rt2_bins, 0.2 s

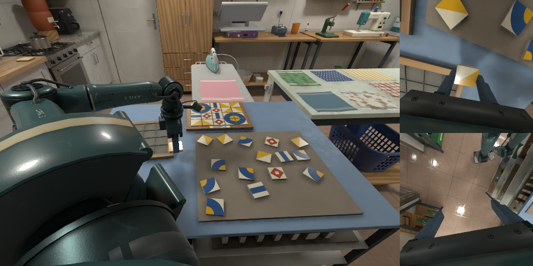R 300 -375 1241, 0 0 -100, 0 100 0, 110. L 289 521 974, -1 0 -100, -41 -91 1, 48. Base. Head 55 38. Camera 79 71 1406, 45 65 -61, 82 -57 0

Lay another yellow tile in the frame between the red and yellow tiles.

0 128 128 128 128 128 128 0 99 151 128 128 127 125 163 128 128 128 128 128
